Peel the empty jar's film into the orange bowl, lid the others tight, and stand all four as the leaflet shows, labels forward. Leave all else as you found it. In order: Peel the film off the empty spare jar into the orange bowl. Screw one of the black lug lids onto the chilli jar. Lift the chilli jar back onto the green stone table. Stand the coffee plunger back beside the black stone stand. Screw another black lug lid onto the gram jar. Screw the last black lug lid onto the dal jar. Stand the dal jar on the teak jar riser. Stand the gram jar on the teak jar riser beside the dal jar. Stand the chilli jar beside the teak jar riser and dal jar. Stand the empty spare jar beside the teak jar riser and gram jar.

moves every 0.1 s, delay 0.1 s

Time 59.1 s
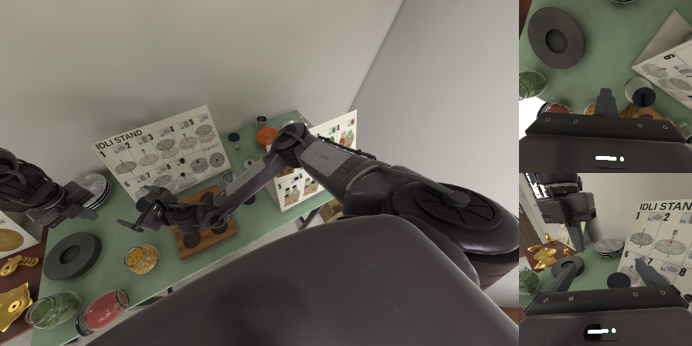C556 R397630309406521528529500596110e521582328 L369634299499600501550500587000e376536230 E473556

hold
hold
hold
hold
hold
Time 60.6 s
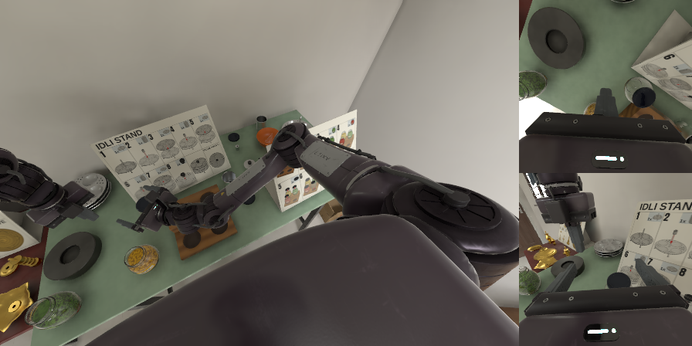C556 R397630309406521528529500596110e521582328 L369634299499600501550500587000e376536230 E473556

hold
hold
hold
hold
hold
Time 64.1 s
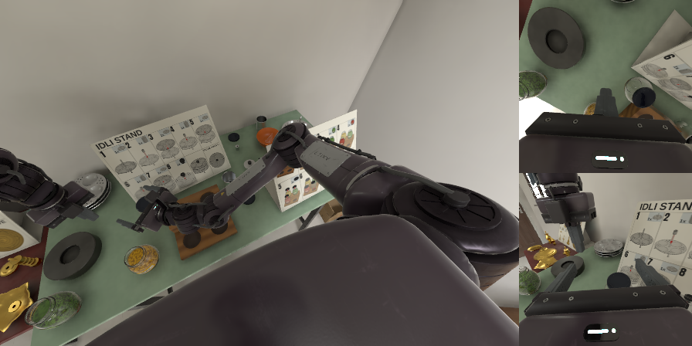C556 R397630309406521528529500596110e521582328 L369634299499600501550500587000e376536230 E473556

hold
hold
hold
hold
hold
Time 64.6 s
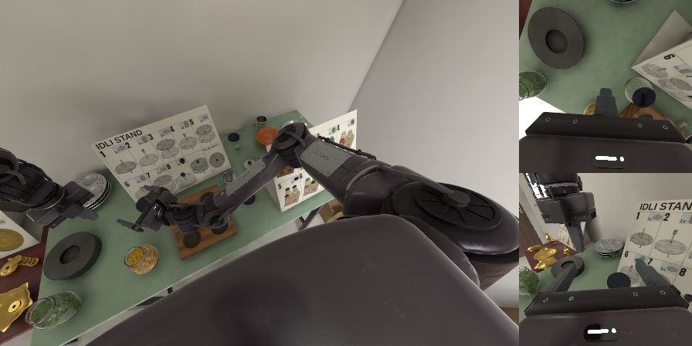C556 R397630309406521528529500596110e521582328 L369634299499600501550500587000e376536230 E473556

hold
hold
hold
hold
hold
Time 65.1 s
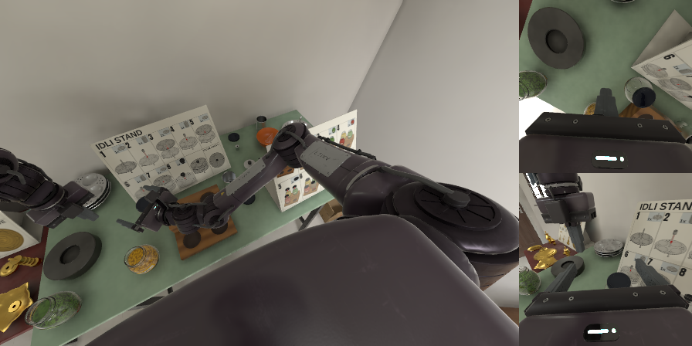C556 R397630309406521528529500596110e521582328 L369634299499600501550500587000e376536230 E473556

hold
hold
hold
hold
hold
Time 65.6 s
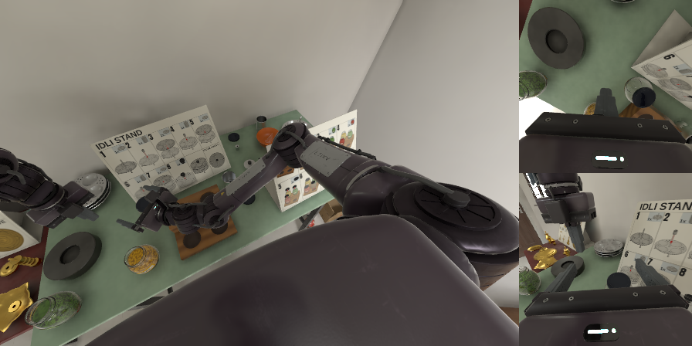C556 R397630309406521528529500596110e521582328 L369634299499600501550500587000e376536230 E473556

hold
hold
hold
hold
hold
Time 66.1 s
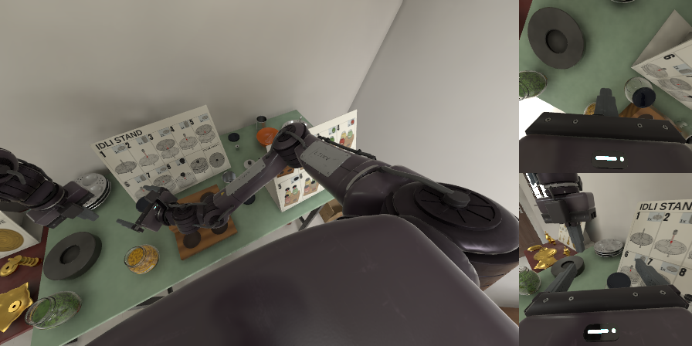C556 R397630309406521528529500596110e521582328 L369634299499600501550500587000e376536230 E473556

hold
E504500
E519502
E545504
E576506
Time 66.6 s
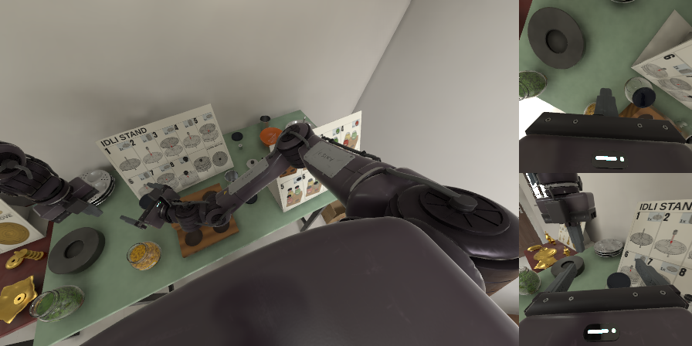C556 R401630314408521532533500594110e526582327 L372634305499600501554500584000e375536235 E475556

E605508
E629510
E646511
E656512
E657512
